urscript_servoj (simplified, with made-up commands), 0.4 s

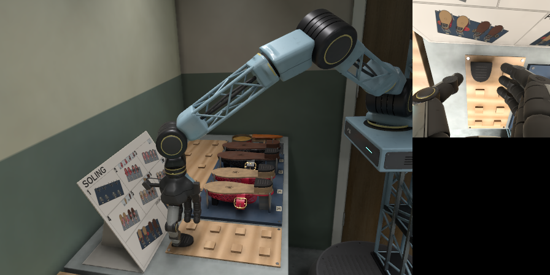R joints -47 59 -32 74 31 57 109, 776 389 56, 0 -3 -100, -15 -99 3, 79, tips 0 -52 176, 30 50 178, 0 50 178, -30 50 178. Torso joints 488. Camera 593 1146 604, 12 -94 -33, -99 -10 -6
servoj([-0.8129, 1.0322, -0.5508, 1.2884, 0.5380, 0.9865, 1.8987])
rq_move(123)
set_thumb([0.000, -0.052, 0.176])
set_index([0.030, 0.050, 0.178])
set_middle([0.000, 0.050, 0.178])
set_ring([-0.030, 0.050, 0.178])
set_torso([0.488])

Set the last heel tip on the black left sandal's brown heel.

servoj([-0.8136, 1.0330, -0.5485, 1.2933, 0.5405, 0.9780, 1.8970])
rq_move(136)
set_thumb([0.000, -0.047, 0.176])
set_index([0.030, 0.045, 0.178])
set_middle([0.000, 0.045, 0.178])
set_ring([-0.030, 0.045, 0.178])
